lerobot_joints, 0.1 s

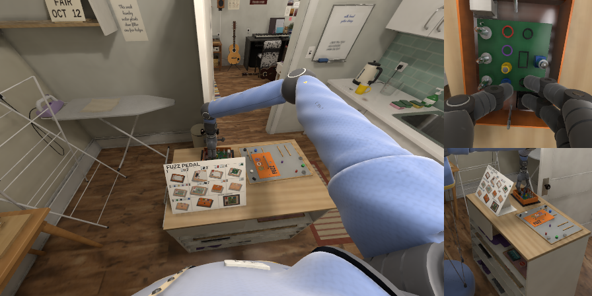R joints 89 16 -117 82 -63 2 -17, 821 -38 71, 0 0 -100, -99 11 0, 13, tips 0 -19 177, 15 17 178, -15 17 178. Torso joints 868. Base. Camera 137 -17 864, 68 -9 -73, -13 -99 0
{"j1.pos": 89.1, "j2.pos": 16.0, "j3.pos": -117.5, "j4.pos": 81.8, "j5.pos": -62.7, "j6.pos": 2.3, "j7.pos": -16.7, "grip.pos": 9, "thumb_x.pos": 0.0, "thumb_y.pos": -18.7, "thumb_z.pos": 176.8, "index_x.pos": 15.2, "index_y.pos": 17.5, "index_z.pos": 178.1, "middle_x.pos": -15.2, "middle_y.pos": 16.7, "middle_z.pos": 178.2, "t1.pos": 867.8, "forward.pos": 0.0, "left.pos": 0.0, "turn_left.pos": 0.0}

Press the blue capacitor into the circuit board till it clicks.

{"j1.pos": 88.3, "j2.pos": 15.7, "j3.pos": -117.7, "j4.pos": 80.7, "j5.pos": -62.2, "j6.pos": 2.4, "j7.pos": -17.4, "grip.pos": 8, "thumb_x.pos": 0.0, "thumb_y.pos": -18.6, "thumb_z.pos": 176.8, "index_x.pos": 15.2, "index_y.pos": 17.6, "index_z.pos": 178.0, "middle_x.pos": -15.2, "middle_y.pos": 16.6, "middle_z.pos": 178.2, "t1.pos": 867.9, "forward.pos": 0.0, "left.pos": -0.1, "turn_left.pos": -0.1}
